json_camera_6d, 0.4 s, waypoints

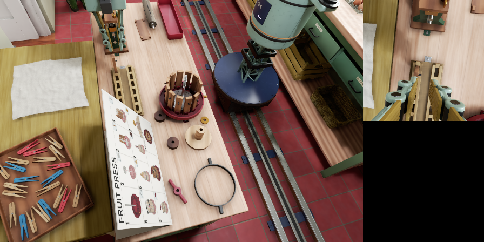R -250 -291 870, -8 49 87, 97 -17 19, 25. Camera 816, 11 -49 -87
{"arm": {"position": [-0.250, -0.291, 0.870], "rotation": [-0.236, -0.856, 0.460, 0.968, -0.166, 0.188], "gripper": 0.025}}

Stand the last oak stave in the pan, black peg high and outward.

{"arm": {"position": [-0.270, -0.282, 0.885], "rotation": [-0.236, -0.858, 0.457, 0.966, -0.154, 0.209], "gripper": 0.024}}
